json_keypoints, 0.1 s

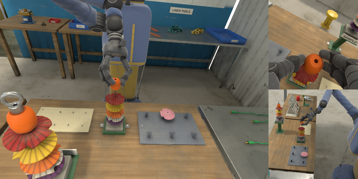R 827 -38 295, 72 9 -69, 34 -91 24, 31, tips 0 -28 176, 15 22 177, -15 29 178. Base. Camera 1361 -14 655, -80 8 -60, 4 100 9
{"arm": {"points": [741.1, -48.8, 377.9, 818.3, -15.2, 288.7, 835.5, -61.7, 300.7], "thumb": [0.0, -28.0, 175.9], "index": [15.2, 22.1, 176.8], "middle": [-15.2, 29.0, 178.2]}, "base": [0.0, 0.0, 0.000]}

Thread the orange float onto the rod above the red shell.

{"arm": {"points": [741.0, -49.3, 360.0, 820.6, -22.4, 272.4, 832.9, -55.5, 281.0], "thumb": [0.0, -20.9, 173.8], "index": [15.2, 20.7, 175.8], "middle": [-15.2, 18.1, 175.2]}, "base": [0.0, -0.1, 0.000]}
